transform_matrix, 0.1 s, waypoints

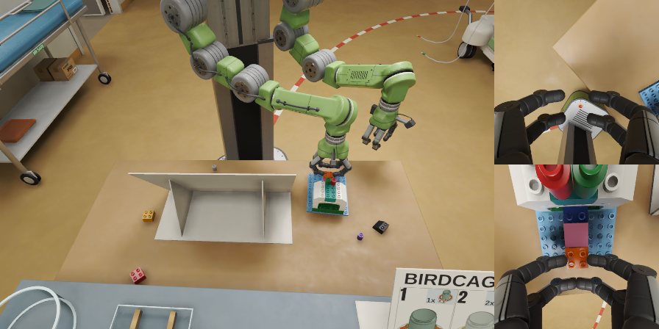R 502 161 37, 1 0 -100, -40 -92 -1, 25, tips 18 -19 131, 18 22 131, -18 5 130, -18 -7 130. L 449 356 73, 0 0 -100, 50 -87 0, 30, tips 18 23 131, 18 -23 131, -18 -23 131, -18 23 130. Base. Camera 1098 -208 802, -68 11 -73, 23 97 -7
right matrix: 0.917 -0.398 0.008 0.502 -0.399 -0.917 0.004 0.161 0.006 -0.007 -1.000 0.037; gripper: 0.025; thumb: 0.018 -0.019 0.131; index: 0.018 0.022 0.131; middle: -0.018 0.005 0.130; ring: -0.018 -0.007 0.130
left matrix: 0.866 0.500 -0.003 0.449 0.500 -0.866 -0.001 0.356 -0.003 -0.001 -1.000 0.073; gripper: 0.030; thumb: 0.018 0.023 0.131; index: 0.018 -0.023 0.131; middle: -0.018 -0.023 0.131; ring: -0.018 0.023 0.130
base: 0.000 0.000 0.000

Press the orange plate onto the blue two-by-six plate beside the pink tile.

right matrix: 0.920 -0.391 -0.004 0.501 -0.391 -0.920 0.001 0.160 -0.004 0.000 -1.000 0.034; gripper: 0.011; thumb: 0.018 -0.014 0.129; index: 0.018 0.012 0.126; middle: -0.018 -0.003 0.126; ring: -0.018 0.001 0.126
left matrix: 0.866 0.500 -0.003 0.449 0.500 -0.866 0.001 0.356 -0.002 -0.002 -1.000 0.073; gripper: 0.031; thumb: 0.018 0.024 0.132; middle: -0.018 -0.022 0.131; ring: -0.018 0.022 0.130
